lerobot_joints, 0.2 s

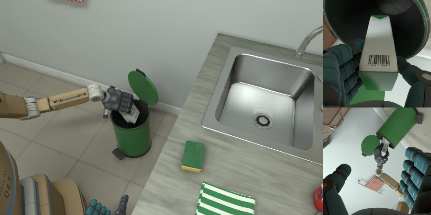R joints -13 22 118 94 -53 149, 416 -128 513, 51 82 -24, -72 26 -64, 118, tips 0 -74 181, 43 70 184, 14 70 184, -14 70 184, -43 70 184. L joints 19 35 91 18 -62 -29, 641 476 410, 56 21 -80, -68 67 -30, 58, tips 0 48 180, 43 -36 184, 14 -36 184, -14 -36 184, -43 -36 184. Torso joints 174. Camera 477 -531 1550, 24 60 -76, 93 -38 0
{"right_j1.pos": -12.9, "right_j2.pos": 21.9, "right_j3.pos": 118.2, "right_j4.pos": 93.6, "right_j5.pos": -52.7, "right_j6.pos": 149.2, "right_grip.pos": 76, "right_thumb_x.pos": 0.0, "right_thumb_y.pos": -73.7, "right_thumb_z.pos": 180.7, "right_index_x.pos": 42.7, "right_index_y.pos": 70.3, "right_index_z.pos": 183.8, "right_middle_x.pos": 14.2, "right_middle_y.pos": 70.3, "right_middle_z.pos": 183.8, "right_ring_x.pos": -14.2, "right_ring_y.pos": 70.3, "right_ring_z.pos": 183.8, "right_little_x.pos": -42.7, "right_little_y.pos": 70.3, "right_little_z.pos": 183.8, "left_j1.pos": 19.2, "left_j2.pos": 35.4, "left_j3.pos": 90.9, "left_j4.pos": 17.5, "left_j5.pos": -62.0, "left_j6.pos": -29.5, "left_grip.pos": 37, "left_thumb_x.pos": 0.0, "left_thumb_y.pos": 47.8, "left_thumb_z.pos": 180.2, "left_index_x.pos": 42.7, "left_index_y.pos": -36.0, "left_index_z.pos": 183.7, "left_middle_x.pos": 14.2, "left_middle_y.pos": -36.0, "left_middle_z.pos": 183.7, "left_ring_x.pos": -14.2, "left_ring_y.pos": -36.0, "left_ring_z.pos": 183.7, "left_little_x.pos": -42.7, "left_little_y.pos": -36.0, "left_little_z.pos": 183.7, "t1.pos": 173.9}

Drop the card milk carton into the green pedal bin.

{"right_j1.pos": -12.9, "right_j2.pos": 21.9, "right_j3.pos": 118.2, "right_j4.pos": 93.6, "right_j5.pos": -52.7, "right_j6.pos": 149.2, "right_grip.pos": 76, "right_thumb_x.pos": 0.0, "right_thumb_y.pos": -73.3, "right_thumb_z.pos": 180.7, "right_index_x.pos": 42.7, "right_index_y.pos": 70.8, "right_index_z.pos": 183.7, "right_middle_x.pos": 14.2, "right_middle_y.pos": 70.8, "right_middle_z.pos": 183.7, "right_ring_x.pos": -14.2, "right_ring_y.pos": 70.8, "right_ring_z.pos": 183.7, "right_little_x.pos": -42.7, "right_little_y.pos": 70.8, "right_little_z.pos": 183.7, "left_j1.pos": 19.2, "left_j2.pos": 35.5, "left_j3.pos": 90.9, "left_j4.pos": 17.6, "left_j5.pos": -62.0, "left_j6.pos": -29.5, "left_grip.pos": 39, "left_thumb_x.pos": 0.0, "left_thumb_y.pos": 49.2, "left_thumb_z.pos": 180.2, "left_index_x.pos": 42.7, "left_index_y.pos": -38.0, "left_index_z.pos": 183.7, "left_middle_x.pos": 14.2, "left_middle_y.pos": -38.0, "left_middle_z.pos": 183.7, "left_ring_x.pos": -14.2, "left_ring_y.pos": -38.0, "left_ring_z.pos": 183.7, "left_little_x.pos": -42.7, "left_little_y.pos": -38.0, "left_little_z.pos": 183.7, "t1.pos": 173.9}
